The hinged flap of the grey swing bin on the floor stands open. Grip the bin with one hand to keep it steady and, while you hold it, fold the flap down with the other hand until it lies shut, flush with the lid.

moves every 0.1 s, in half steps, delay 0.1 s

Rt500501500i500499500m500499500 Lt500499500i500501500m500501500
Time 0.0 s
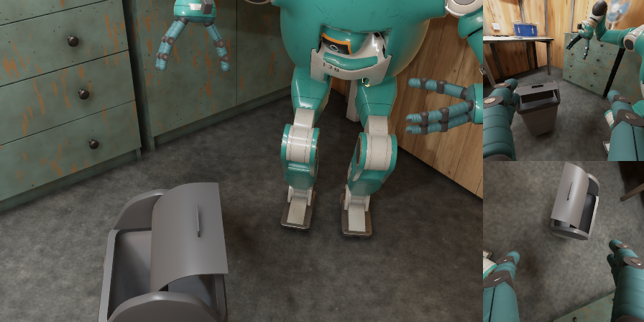C538 R477640512496591458411478461126t500425646i512574647m488574647e431616585 L582632463405516526526500597126t500575645i512426647m488426647e665667502

R493506498496502498500t500509500i500491500m500491500e501496520 L493500501500498497500t500491500i500509500m500509500
R483514496493502495500t500512500i500488500m500488500e504490549 L484502503501496494500t500488500i500512500m500512500e499500498
R468528493488506492500t500511500i500489500m500489500e511490579 L471504506502494490500t500489500i500511500m500511500e499492493
R452540485480510488500t500508499i500490499m500490499e518514594 L457506507504490483500t500492500i500511500m500511500e500486487
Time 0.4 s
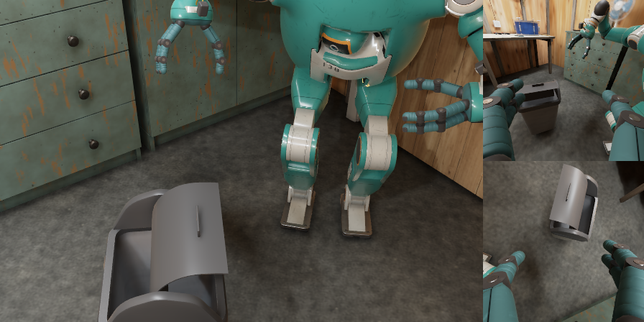C538 R475642511498589455409479463111t500435646i512563647m488563647e432615590 L579633464405518524524499597112t500565646i512436647m488436647e665667502

R436554482472516484500t500506500i500489500m500489500e527548599 L441508507505486478500t500493500i500511500m500511500
R424570480467522478500t500506500i500489500m500489500e536578600 L425512510504484473500t500494500i500511500m500511500
R421578477466528474500t500506500i500488500m500488500e543592584 L414516511504484471500t500494500i500511500m500511500
R424582474466534471500t500507500i500489500m500489500e545594561 L408520511504484471500t500494500i500511500m500511500
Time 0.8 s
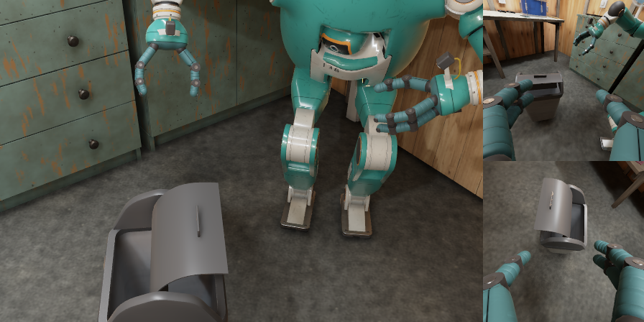C538 R461655506502578438403486480091t500443646i512551647m488551647e437623610 L565635466407535516514492599090t500557646i512449647m488449647e663663497

R433584472467538470500t500508500i500489500m500489500 L405522511503484472500t500493500i500511500m500511500
R442582473472542469500t500509500i500488500m500488500 L404528509502486475500t500492500i500511500m500511500
R456574474477546469500t500509500i500490500m500490500 L405528508499488477500t500491500i500512500m500512500
R470568476483548470500t500509500i500495500m500495500 L407534509499490480500t500491500i500512500m500512500
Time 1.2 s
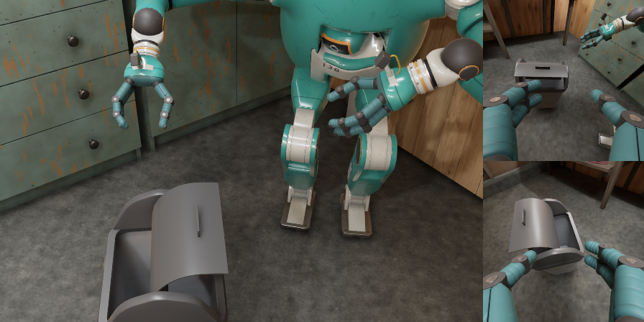C538 R446671500497562422401508510067t500453646i512537647m488537647e447643620 L544641468415553507501489599069t500548646i512462647m488462647e652656487

R481562477487548472500t500508500i500496500m500496500 L408536508498492481500t500491500i500512500m500512500e415490479
R489556478490550472500t500510500i500498500m500498500 L409540505496494485500t500490500i500513500m500513500
R498552478491554474500t500507499i500492499m500492499e586622447 L409542505494496487500t500489500i500513500m500513500
R505546481495554478500t500503500i500499500m500499500e593618434 L413544504492498491500t500488500i500506500m500506500
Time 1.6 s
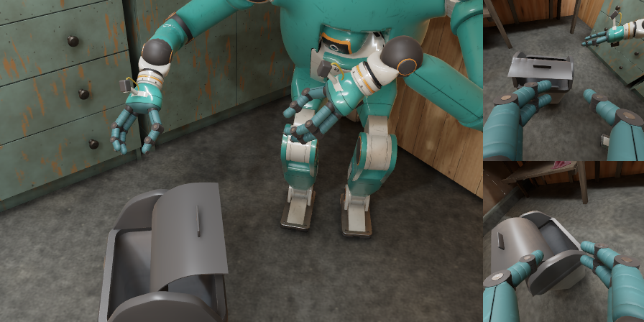C538 R442684495480557420415530543052t500464646i512532647m488532647e459666615 L524650469423563501495491599043t500537646i512477647m488477647e634653482

R513542481498554478500t500502500e591598425 L413548504491500495500t500487499i500506499m500506499
R517538483500556482500e589578419 L416552505489500496500t500487499
R520534483501558486500e591566415 L417552503489502499500t500496499i500505499m500505499
R524530485501556489500e597556413 L423552501488504502500t500488495i500512496m500512496
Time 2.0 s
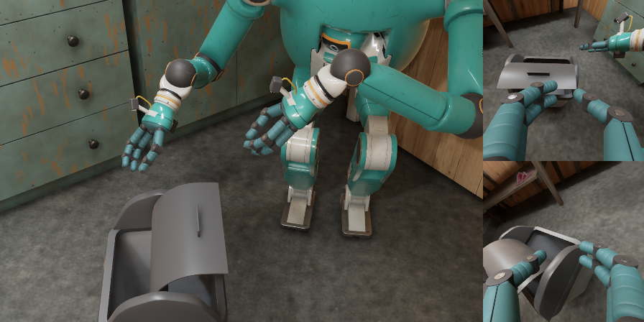C538 R445694491455561434449543575048t500466646i512531647m488531647e483691595 L503662470426567497495499600020t500521645i512484646m488484646e614653484

R527524486501550492500e615546410 L430552500487504503500t500497500i500501500m500501500
R527518488502546496500e627532412 L440546500487504506500t500489497i500506498m500506498
R525516490502540499500e620518422 L449542501488504507500t500502502i500495502m500495502
R521514493502532499500e601504437 L459538500489504506500t500498500i500501500m500501500
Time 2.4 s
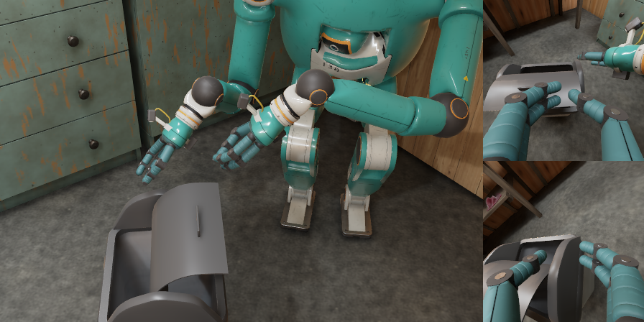C538 R450698488440563451477545586048t500467646i512531647m488531647e502698581 L491671471424565493498508600007t500514643i512490645m488490645e607655487

R516510494503524500500e574498455 L469526500492504506500t500503503i500495502m500495502
R513506497501518502500 L480518501494502505500t500502501
R507504499 L490512500t500502501
R502500499500504500500
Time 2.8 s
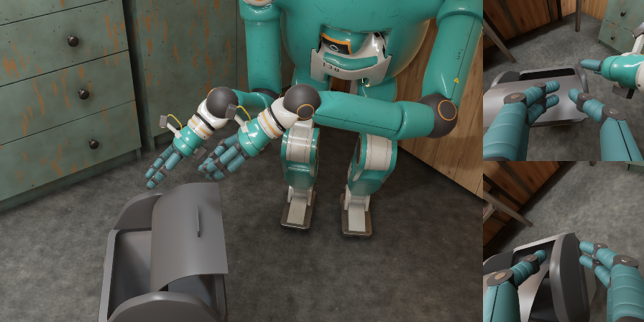C538 R453700488433564462492544589048t500467646i512531647m488531647e519698570 L485677471421561492499513599013t500516645i512486647m488486647e602657490

hold
R500500500
hold
hold
R484508484t500503500i500498500m500498500
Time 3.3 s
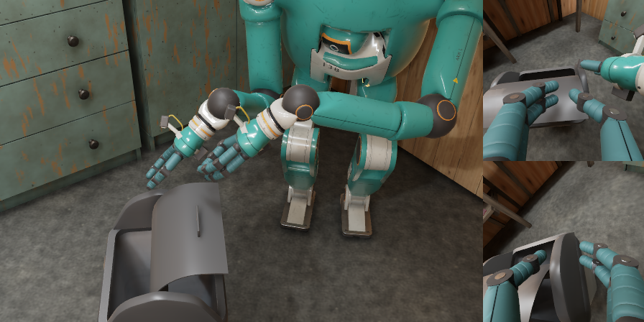C538 R453700488433564463493544589048t500467646i512531647m488531647e519698569 L484677471421561491499513599014t500517645i512485647m488485647e602658490

R472518472t500505499i500496499m500496499 L499500498
R467522470t500503500i500498500m500498500e490498475
R471522477t500506499i500495499m500495499e505496478
R474524485500498500500t500499500i500500501m500500501e503498487
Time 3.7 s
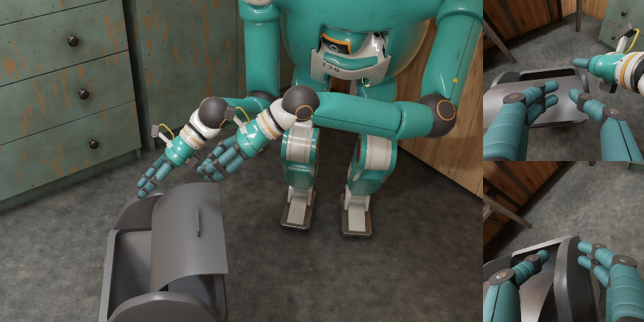C538 R447703482432564463492544589041t500470645i512529646m488529646e517698566 L484677470421561491499513599014t500517645i512485647m488485647e602658490

R480524491t500499500i500501500m500501500e493502498
R483520496
R487514497i500501500m500501500
R494506499
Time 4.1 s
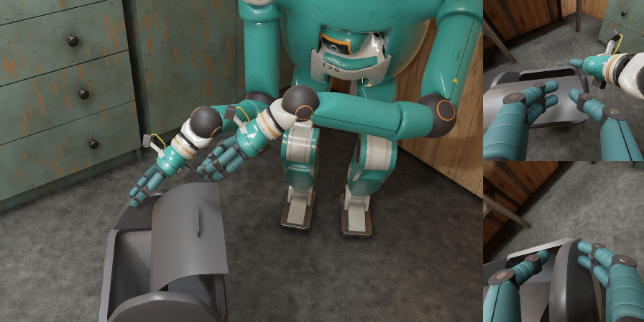C538 R443708480433564463492544589042t500470645i512529647m488529647e516697564 L484677471421561491499513599014t500517645i512485647m488485647e602658490

hold
hold
Rt500504500i500495500m500495500
hold
Rt500504500i500495500m500495500
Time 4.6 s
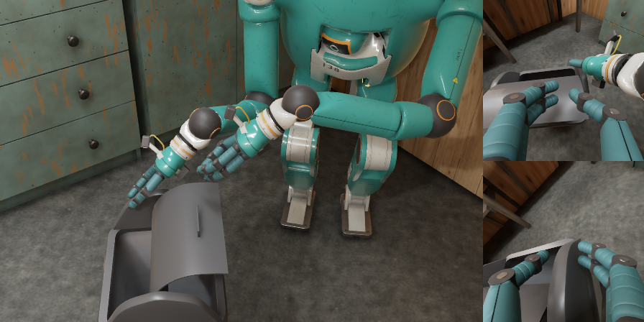C538 R443708480433564462492544589040t500471645i512528647m488528647e516697564 L484677470421561491499513599014t500517645i512485647m488485647e602658490

Rt500504500i500495500m500495500
Rt500504500i500495500m500495500
Rt500504500i500495500m500500499
Rt500504501i500495500
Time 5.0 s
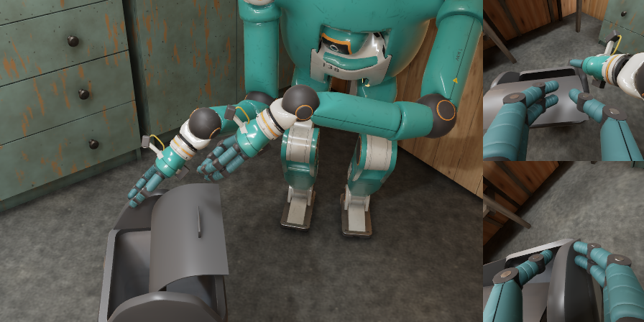C538 R443708481433564463492544589028t500477645i512521647m488524647e516697564 L484677470421561491499513599014t500517645i512485647m488485647e602658490

Rt500504501i500495500
Rt500505500i500495500
Rt500500499i500495500m500501501
Rt500503499i500499499m500499500
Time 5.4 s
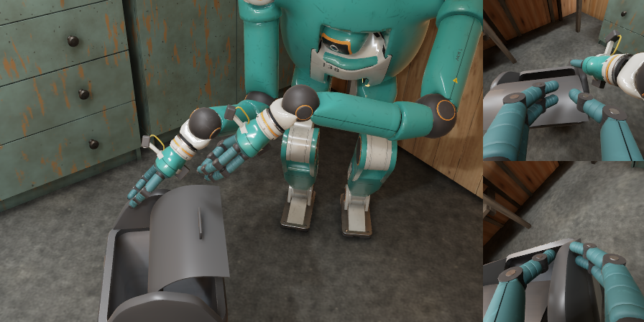C538 R443708480433564462492544589024t500480646i512517647m488525646e516697564 L484677470421561491499513599014t500517645i512485647m488485647e602658490

Rt500507498i500497499m500497500
Rt500510497i500495498m500494499
Ri500494498
Rt500509497
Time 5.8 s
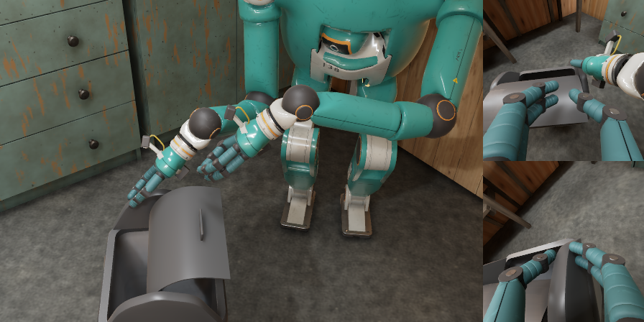C538 R443708480433564462492544589022t500481646i512516647m488524647e516697564 L484677470421561491499513599014t500517645i512485647m488485647e602658490

Ri500494498
hold
hold
hold
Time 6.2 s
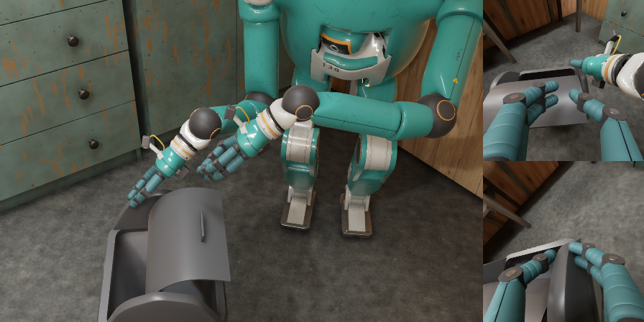C538 R443708480433564462492544589022t500481646i512516647m488524647e516697564 L484677470421561491499513599014t500517645i512485647m488485647e602658490

hold
hold
hold
hold
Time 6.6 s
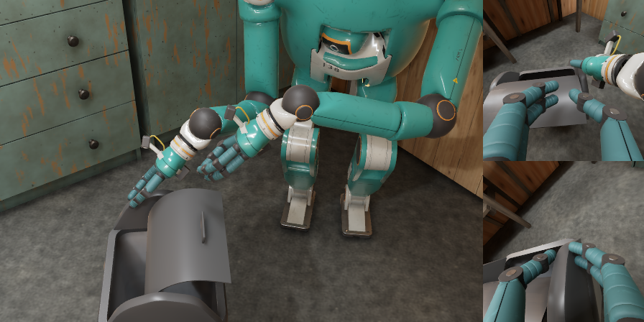C538 R443708480433564462492544589022t500481646i512516647m488524647e516697564 L484677470421561491499513599014t500517645i512485647m488485647e602658490

hold
hold
hold
hold
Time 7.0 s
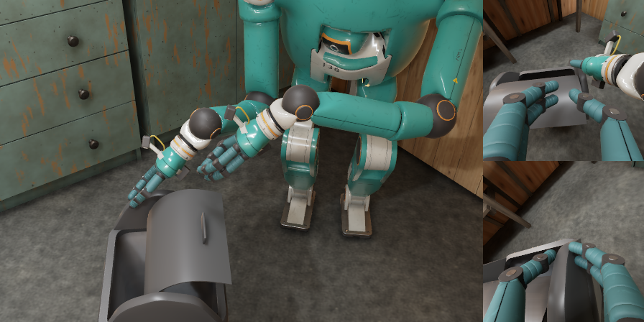C538 R443708480433564462492544589022t500481646i512516647m488524647e516697564 L484677470421561491499513599014t500517645i512485647m488485647e602658490

hold
hold
hold
hold
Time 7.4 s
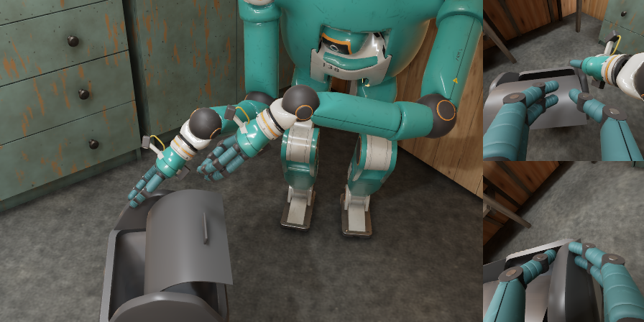C538 R443708480433564462492544589022t500481646i512516647m488524647e516697564 L484677470421561491499513599014t500517645i512485647m488485647e602658490

hold
hold
hold
L500512500
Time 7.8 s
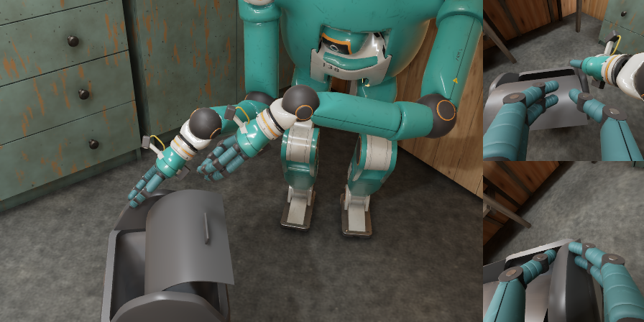C538 R443708480433564462491544589022t500481646i512515646m488524647e516697564 L484677470421561491499513599014t500517645i512485647m488485647e602658490

L500528500
L501548502500502503500
L500562503
L500568500498500504500
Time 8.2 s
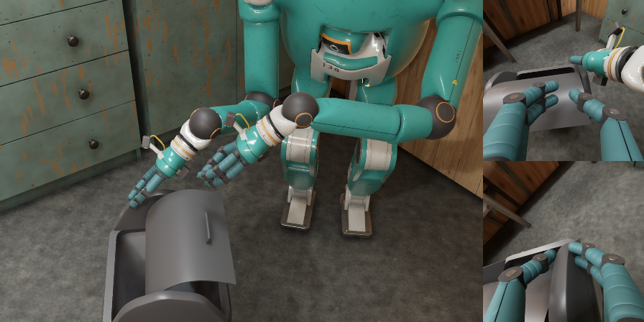C538 R443708480433564462491544589022t500481646i512515646m488524647e516697564 L484682471421561492500513599014t500517645i512485647m488485647e603660491

L497566500499500506500
L497562500
L497556500498500504500
L501552502499500506500
